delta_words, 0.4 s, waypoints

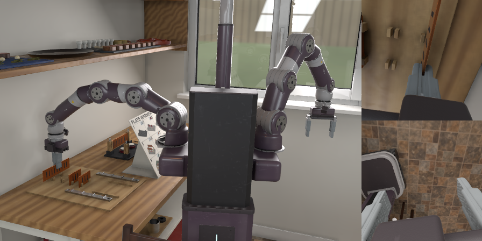R 632 481 1617, 0 100 0, 100 0 -9, 94. L -544 648 1596, -1 100 0, -93 -1 36, 2. Base. Camera 717, 1 26 97, 100 -2 0

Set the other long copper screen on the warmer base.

R right 1 tipaway 0 L right 121 up 84 away 70 cw 1 close 2 B500500500
